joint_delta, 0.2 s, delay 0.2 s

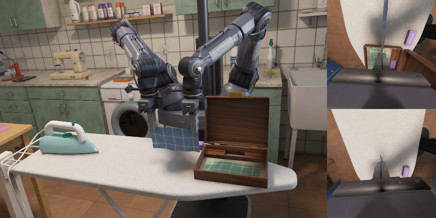R joints -1 38 26 91 -38 68 -47, 488 -98 1033, 0 -1 -100, -100 2 0, 2. L joints -11 39 17 89 -32 65 -50, 490 68 1033, 1 0 -100, -100 1 -1, 2. Torso joints 575. Base. Camera 1332 303 1436, -87 -36 -34, -35 93 -10

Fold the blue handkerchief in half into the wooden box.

R379569499459499511609498 L612406488590507462397502 B500500500
